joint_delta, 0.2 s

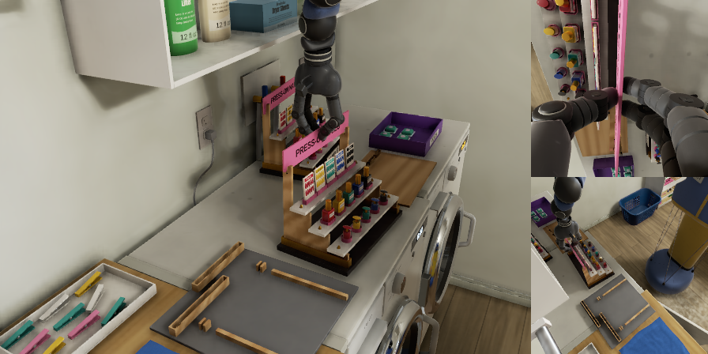R joints 116 19 -125 78 -75 22 149, 929 -194 258, 5 -14 -99, 99 -9 7, 0, tips 0 -11 176, 15 9 178, -15 11 177. Torso joints 738. Camera 431 815 720, 48 -75 -46, -85 -53 -4

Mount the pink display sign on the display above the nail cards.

R496502501503503494502500t500511495i500488495m500491496
